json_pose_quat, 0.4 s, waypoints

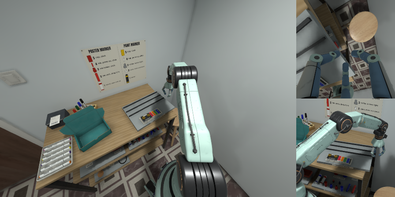R 469 -436 68, -1 1 -100, -90 -44 0, 34, tips 0 -25 146, 22 13 147, -22 12 147. Base. Camera 36 159 713, 55 -45 -70, -63 -78 0
{"arm": {"position": [0.469, -0.436, 0.068], "rotation": [0.002, -0.848, 0.531, 0.005], "gripper": 0.034, "thumb": [0.000, -0.025, 0.146], "index": [0.022, 0.013, 0.147], "middle": [-0.022, 0.012, 0.147]}, "base": [0.000, 0.000, 0.000]}

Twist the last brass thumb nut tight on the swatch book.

{"arm": {"position": [0.471, -0.444, 0.047], "rotation": [0.002, -0.849, 0.529, 0.002], "thumb": [0.000, -0.024, 0.146]}}
